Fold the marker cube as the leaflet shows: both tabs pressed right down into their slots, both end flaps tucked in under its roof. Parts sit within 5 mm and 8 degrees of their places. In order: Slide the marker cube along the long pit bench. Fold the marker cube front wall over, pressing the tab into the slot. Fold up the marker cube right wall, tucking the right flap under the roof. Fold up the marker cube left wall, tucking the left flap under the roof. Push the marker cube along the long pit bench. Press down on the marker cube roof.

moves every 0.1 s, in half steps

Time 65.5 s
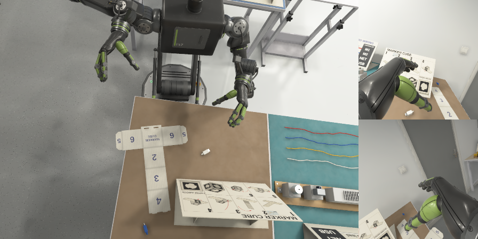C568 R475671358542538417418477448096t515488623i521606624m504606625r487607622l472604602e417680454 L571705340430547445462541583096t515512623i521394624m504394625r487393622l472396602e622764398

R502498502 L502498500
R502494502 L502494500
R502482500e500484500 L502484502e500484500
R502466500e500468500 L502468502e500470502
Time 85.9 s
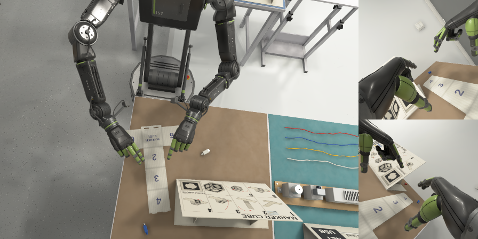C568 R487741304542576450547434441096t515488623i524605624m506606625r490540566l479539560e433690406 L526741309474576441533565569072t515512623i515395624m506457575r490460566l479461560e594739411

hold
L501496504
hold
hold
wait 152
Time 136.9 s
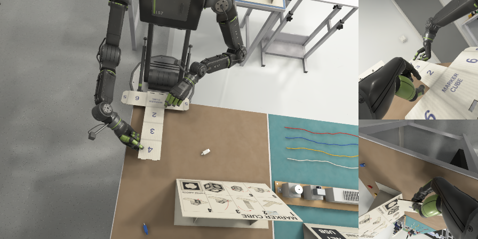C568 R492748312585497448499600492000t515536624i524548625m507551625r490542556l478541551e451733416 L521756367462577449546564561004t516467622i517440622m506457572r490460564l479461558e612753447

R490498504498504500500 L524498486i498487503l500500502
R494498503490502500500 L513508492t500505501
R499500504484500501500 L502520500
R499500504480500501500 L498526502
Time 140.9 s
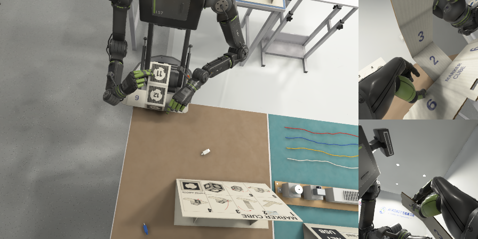C568 R498725391593497536499400492000t517534624i524549625m506546623r490543556l478542551e453759445 L524763364461576448546565560022t515479624i515427625m506457574r490460566l479461559e614753450

R500526522452500504500e457478475
R501526518452500504500e459476475 Lt501520500
R501526516450500505500t497516494m500500499e469478475
R500526514450500505500e478482477
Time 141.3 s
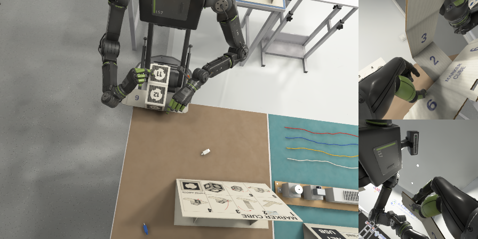C568 R498732395593513535503404528000t517533625i524549625m506545623r490543556l478542551e445754441 L524763364461576448546565560023t515479624i515427625m506457574r490460566l479461559e614753450

R502526512450500505500e476480478
R501526508450498505500e478482481
R499526506450498505500e478482481
R501526504450500503500e469478485
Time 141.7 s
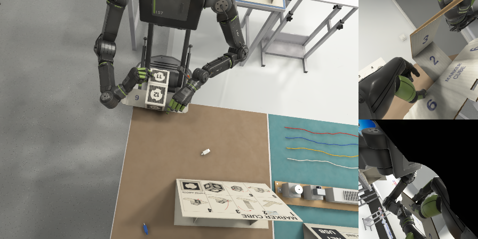C568 R498739397592528528506420560000t517533624i524549625m506545622r490543556l478542551e440750437 L524763364461576448546565560023t515479624i515427625m506457574r490460566l479461559e614753449

R500524500450500503500t496517495i498494498e459470485
R500524498452500504500e457470487 Lt500520500
R500524498452500504500e458470489
R499524496450500505500e462472492
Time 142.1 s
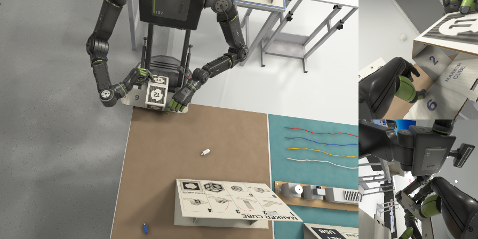C568 R498745396591539516508447584000t517534625i524550626m506546622r490543556l478542551e431744434 L524763364461576448546565560023t515480624i515427625m506457574r490460566l479461559e614753449

R499522494450500505500e473482499
R499520492450500505500
R499520492452500504500
R501518492452500502500 Lt501519500
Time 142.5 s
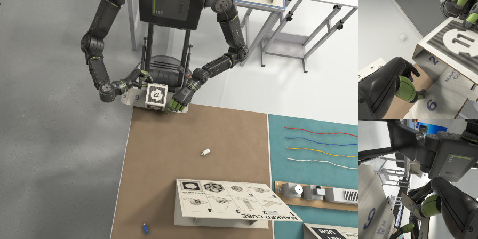C568 R498750393589545500509481598000t517534625i524550626m506546622r490543556l478542551e427742435 L524763364461576448546565560023t515480624i515427625m506457574r490460566l479461559e614753449

R501516494456500504500
R501510496466500504500t495515494i498492497
R500506498478500502500
R500502498490500500500 Lt501518501
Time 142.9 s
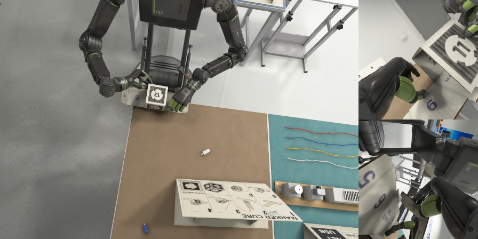C568 R498753392588545488510507599000t516534625i524550625m506546622r490543556l478542551e425742437 L524763364461576448546565560023t515480624i515427625m506457574r490460566l479461559e614753449

hold
hold
hold
R502498502498500500500
hold
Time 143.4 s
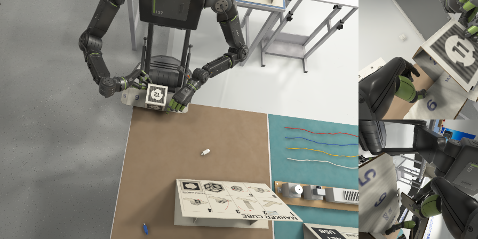C568 R498753391588545488510508599000t516534624i524549625m506546622r490543556l478542551e425742437 L524763364461576448546565560023t515479624i515427625m506457574r490460566l479461559e614753449

R501500504496500499500 Lt501518500
R499504506489500498500
R499506508483500497500
R499506508483500497500
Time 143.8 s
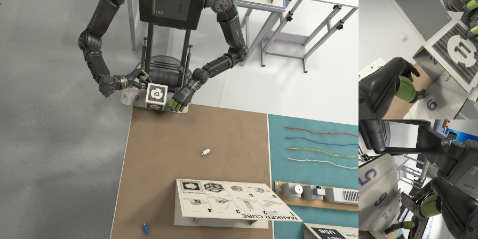C568 R498754392589544486510513599000t516534624i524549625m506546622r490543556l478542551e423743439 L524763364461576448546565560023t515479624i515427625m506457574r490460566l479461559e614753449

R499504508483498497500
R497504507483498497500
R499504506487500498500
Lt501517501
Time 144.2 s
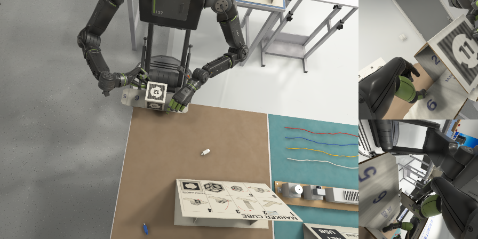C568 R497755393590540481510525596000t516534625i524549625m506546622r490543556l478542551e422744442 L524763364461576448546565560023t515479624i515427625m506457574r490460566l479461559e614753449

Rt495516494i498494497m499498499
R500498500498500500500
hold
hold
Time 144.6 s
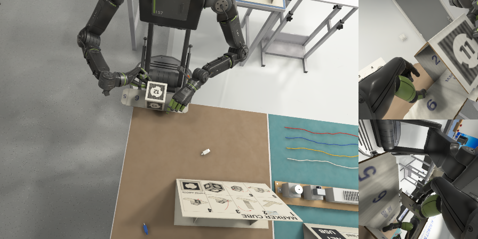C568 R497755393589540480510526596000t516535624i524550625m505546622r490543556l478542551e421744443 L524763364461576448546565560022t515479624i515427625m506457574r490460566l479461559e614753449

R500502500500500498500
R500502498
R500502498 Lt501517500
R500504498
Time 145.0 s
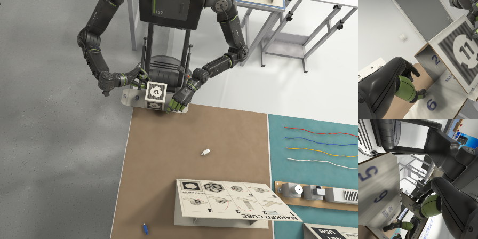C568 R497756393590539480510526596000t515535624i524550625m505546622r490543556l478542551e422744443 L524763364461576448546565560022t515479624i515427625m506457574r490460566l479461559e614753449

R500510500
R500510502
R500506502500500500500
hold
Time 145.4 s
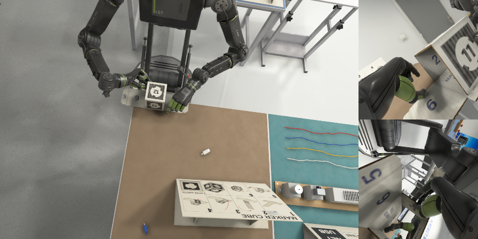C568 R497757393590539480510526596000t515535624i523550625m505546622r490543556l478542551e422744443 L524763364461576448546565560022t515479624i515427625m506457574r490460566l479461559e614753449

R500502500
Lt501517501
R500498500
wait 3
Rt498509497i499496499m500498499
Rt500501500i500499500m500499500
Rt500498500i500502500m500502500
Rt500496500i500504500m500504500
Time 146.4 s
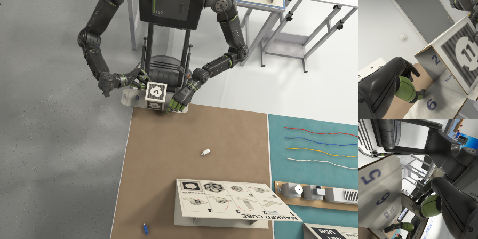C568 R497757393590539480510526596002t515533625i524551626m505547623r490543556l478542551e422744443 L524763364461576448546565560022t515479624i515427625m506457574r490460566l479461559e614753450

Rt499494500i500510500m500512501r500499501l500499501
Rt500494500i501513500m500513502r500500503l501498504
Rt500499500i500509500m501510502r500499504l500499503
Rt500503500i500504500m501505502r500499503l501498505 Lt501516501
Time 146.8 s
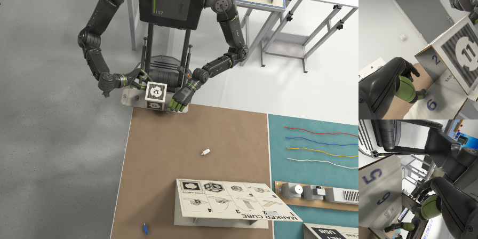C568 R497757393590539480510526596019t515528624i524563625m506560625r490542560l478541554e422744443 L524763364461576448546565560023t515479624i515427625m506457574r490460566l479461559e614753450

R494496503t500497500i500507500m501509501r500497504l500500503
R477490506r500498504l500500503
R461486509502500500500m500507500l500500502
R455482508r500500502
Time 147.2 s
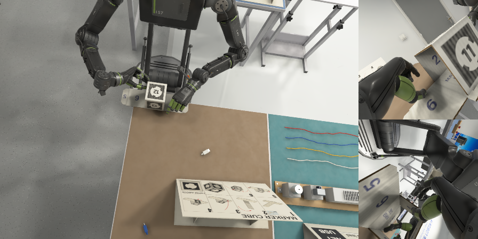C568 R491755394590539481510525596029t515525625i524569625m506569625r490540564l478540558e419743445 L524763364461576449546565561022t515479624i515427625m506457574r490460566l479461559e614753450

R463482507r500500502l501500501
R481490505l501500501
hold
Rr500501501
Rl500499501
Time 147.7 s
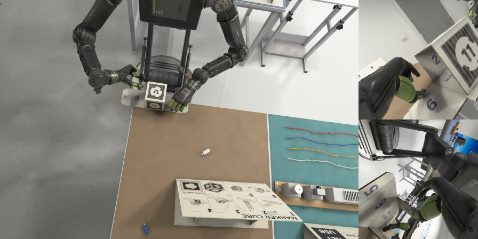C568 R487754395590539481510525596030t515525624i524569625m506569625r490540566l479540559e416742446 L524763364461576448546565561022t515479624i515427625m506457574r490460566l479461559e614753450

hold
hold
R502500498
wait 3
Rt500499500i499501500
Rt500493501i499508502m499493496
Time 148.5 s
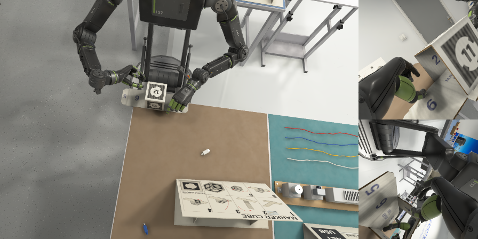C568 R488754395590539481510525596030t515525624i524569625m506569625r490540566l478539560e416742446 L524763364461576448546565561022t515479624i515427625m506457574r490460566l479461559e614753450

Rt500481502i496521502m499479481
Rt500472500i495527500m499476464
Rt501472498i495528497m500483460
Rt501479496i495517496m500494470
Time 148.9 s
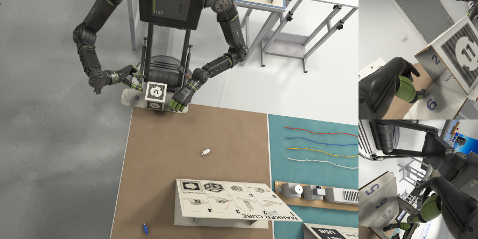C568 R488754395590539481510525596057t515499625i519597626m505545591r490540566l478539560e416742446 L524763364461576448546565561022t515479624i515427625m506457574r490460566l479461559e614753450

Ri496509497m501498487
Rt500495499m501499494
Ri499501500m501500496
hold
